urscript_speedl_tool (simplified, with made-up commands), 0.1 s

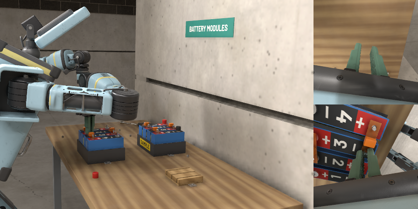R -271 374 1458, -1 100 0, -58 0 -81, 9. L -392 299 1904, 0 100 0, -14 0 99, 20. Base. Camera 495, 0 17 98, 100 -3 0

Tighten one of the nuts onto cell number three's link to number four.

right: speedl(in_tool([0.000, 0.000, 0.000, 0.00, 0.00, 0.00]), a=5)
right: rq_move(199)
left: speedl(in_tool([0.000, 0.000, 0.000, 0.00, 0.00, 0.00]), a=5)
left: rq_move(209)
set_base([0.000, 0.000, 0.00])
